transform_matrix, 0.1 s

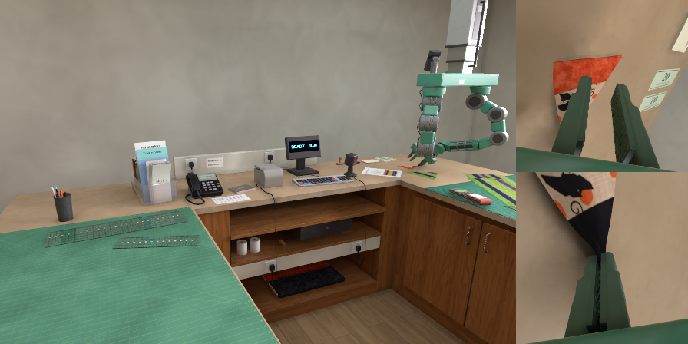R 337 -153 11, 67 7 -74, 74 -2 67, 2. L 321 -2 80, 62 2 -79, 79 -2 62, 22. Base. Camera -1545 2276 688, 87 -43 -26, -44 -90 0
right matrix: -0.035 0.744 0.667 0.337 0.997 -0.017 0.072 -0.153 0.065 0.667 -0.742 0.011; gripper: 0.002
left matrix: 0.008 0.788 0.616 0.321 1.000 -0.024 0.019 -0.002 0.030 0.616 -0.787 0.080; gripper: 0.022
base: 0.000 0.000 0.000

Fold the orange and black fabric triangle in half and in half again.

right matrix: -0.043 0.752 0.658 0.337 0.999 0.031 0.031 -0.152 0.003 0.659 -0.753 0.013; gripper: 0.000
left matrix: -0.064 0.833 0.549 0.333 0.989 -0.022 0.150 0.040 0.137 0.552 -0.822 0.119
